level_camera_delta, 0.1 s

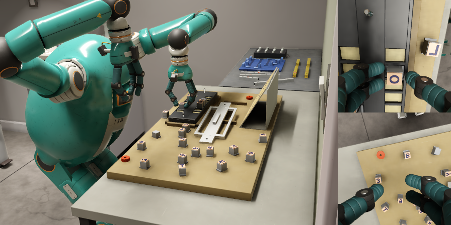R -127 316 997, 4 100 6, 50 -8 87, 27, tips 0 -23 145, 12 22 147, -12 22 147. L 20 466 1315, 1 100 2, -93 0 37, 26, tips 0 22 145, 12 -21 146, -12 -21 146. Base. Camera 539, -2 36 93, 100 6 0

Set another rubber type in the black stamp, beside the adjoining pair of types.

R502514492504508499500t500500500i500500500m500500500 L500500500500500500501t500500500i500501500m500500500 B500500500
